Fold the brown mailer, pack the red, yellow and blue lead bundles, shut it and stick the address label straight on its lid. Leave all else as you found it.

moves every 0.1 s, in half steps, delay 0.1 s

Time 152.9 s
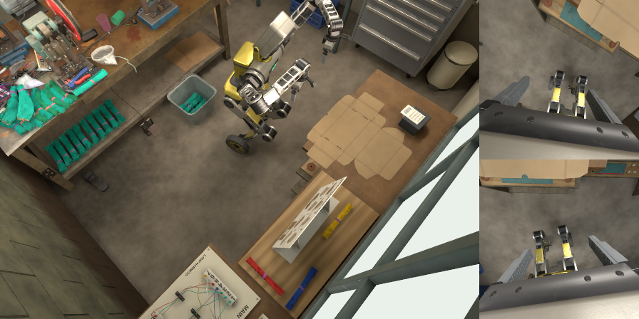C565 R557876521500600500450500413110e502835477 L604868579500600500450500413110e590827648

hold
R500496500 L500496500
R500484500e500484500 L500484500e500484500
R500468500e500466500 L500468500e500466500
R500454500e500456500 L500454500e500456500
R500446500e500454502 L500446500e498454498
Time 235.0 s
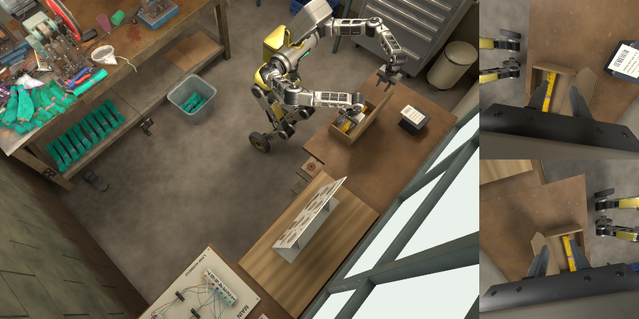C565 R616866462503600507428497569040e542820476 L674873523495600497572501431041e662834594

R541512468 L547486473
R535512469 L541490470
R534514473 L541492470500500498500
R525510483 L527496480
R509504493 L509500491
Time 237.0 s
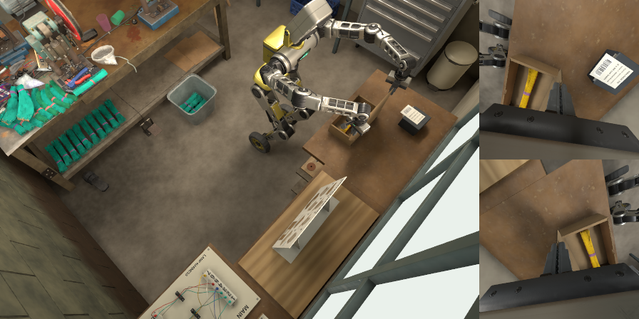C565 R624879457507600502449501586002e553827478 L683879517498600493587499451002e659837586

R491500535500592498500 L465500507498408502500e507480531
R496500538500598498500 L461500502498404502500e503482523
R501502535500592498500 L462500498498410502500
R505502533501584496500 L466500495496416499500
R508502529499580496500e502484510 L469502489494420499500
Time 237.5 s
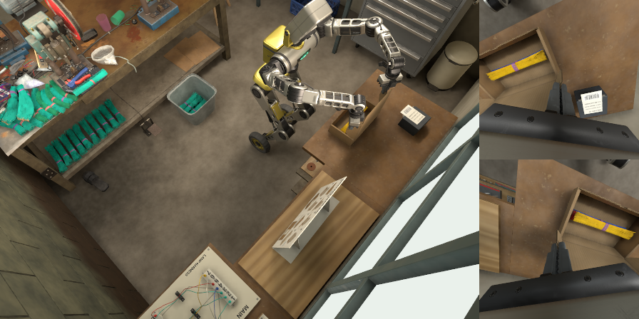C565 R623879466509600496527502596002e547819479 L674879519504600491596498529002e661833594

R512502528499580494500 L470502487494422499500
R514504526499580492500 L472502484492422499500
R508508526494568487500e497486510 L473506490485432494500
R490516525481538475500e464482495 L473514506476462482500
R476524525472512470500e442482485 L472524522470488471500
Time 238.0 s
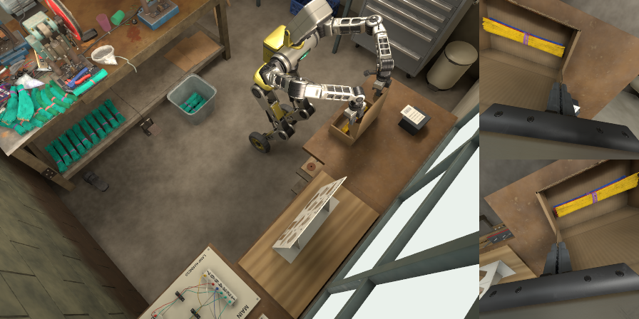C565 R625880473513598485580499560002e548814482 L667880516515598487558502582002e660830594

R470530526469502467500e444492484 L472528528467498467500
R472534524468500469500e458506482 L476532527468498469500
R475534520470502471500e475520478 L478534525470500471500
R479534517472502472500e491524480 L481534521472500472500
R484532514476502474500e503530482 L483532518474498474500
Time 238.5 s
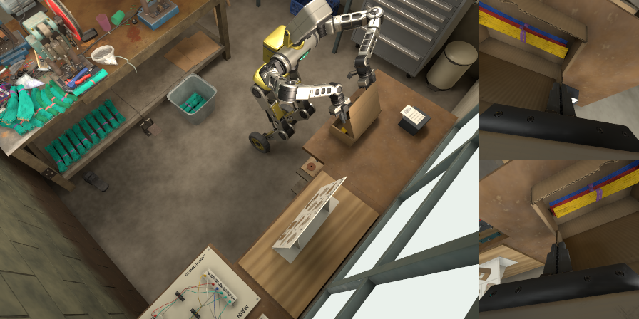C565 R619888480541581458579491561002e535814478 L660888522543581460559509580002e664830609

R488526510483502481500e509532483 L488526512481498481516
R493514505491502491500 L495514507489500490500
hold
R500500500 L498502500500500502500
L493492505
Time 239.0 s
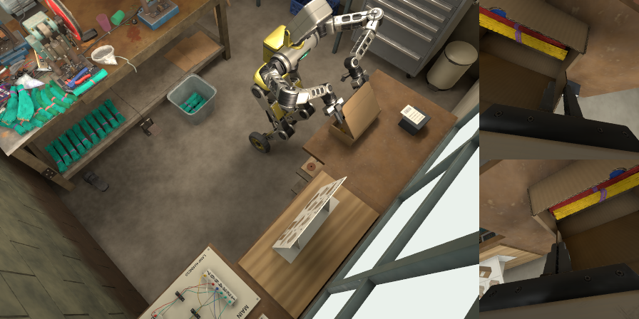C565 R616893482550571450578489562002e536819474 L658892525552570451560511579018e665834611

L484470526
L485450544504508499505
L509442550517530492500
L532440545528548490508
L539440540532554489500
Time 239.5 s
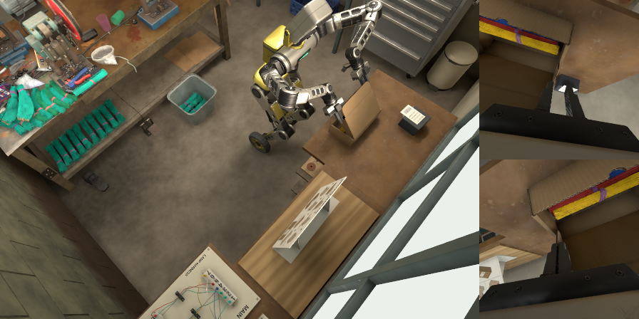C565 R616892482550571450578489562002e536819475 L658882533547573450570503571027e665830621

L534442529530556488509
L528444512530558486500e487486534
L523448495528560486511e491482507
L515452478524560487500e496482483
L511456467520562487511
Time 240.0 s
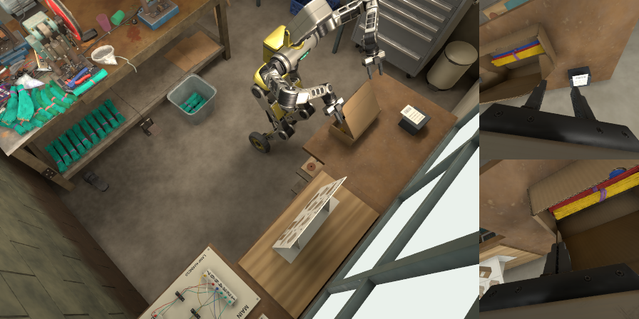C565 R616892482550571450578489562002e536819475 L666867537529582451595480524047e661828636

L508458459518562487500
L503462452516562486512
L494466448512564488500
L478472442510558489500
L455478421505542491500
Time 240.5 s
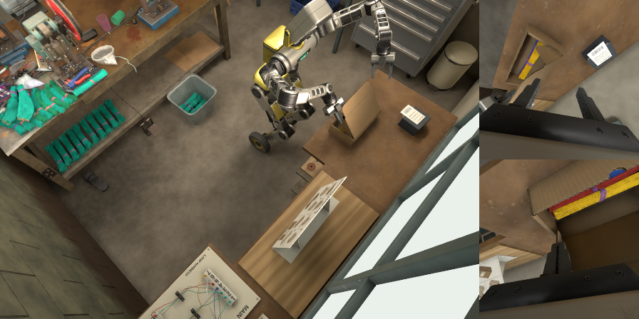C565 R616892482550571450578489562002e536819475 L666857525511587452589470466070e662824624

L434484401503526494500e480472404
L418494399501520496500e472472401
L413500402501518496500
L411504404501518496500
L414514412501516496500
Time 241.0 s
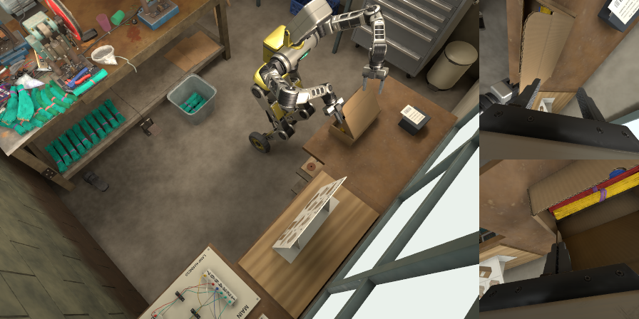C565 R616892482550571450578489561002e536819475 L646855500503588453577468445070e657819599

L422538438498514498500
L443550465498510500500
L472534488
L492510497
L500500500
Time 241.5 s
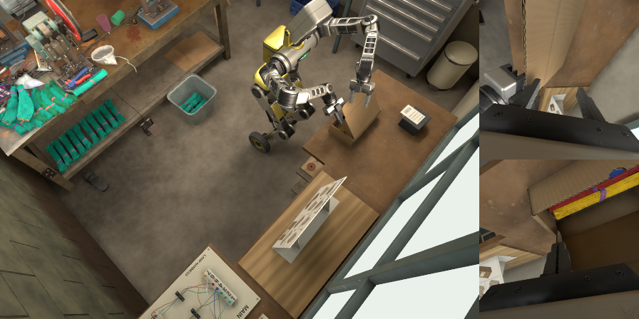C565 R616892482550571450578489562002e536819475 L631862488500588453571467439070e651821584

hold
R500502500500500500516
hold
hold
hold
R493492503
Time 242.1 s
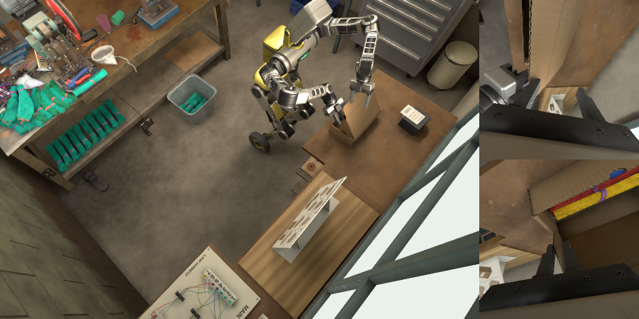C565 R616893482550571450578489562018e536819474 L631862488500588452572467439070e651821584

R474470512
R461462514502490502493
R463482503508464511500
R470506487513440518496e393518482
R476514484512434514500
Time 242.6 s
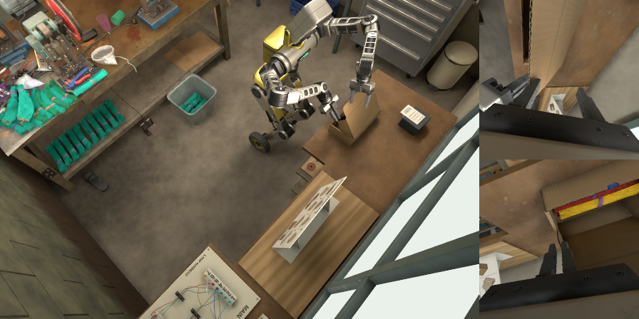C565 R609888483553575462567490574004e525818473 L632862489500588452572467439070e651821584

R479512489511438508500
R483512491510440503495
R489512492507440497500e442566483
R493516495505440493500e452582481
R494518497506438489500e466590483
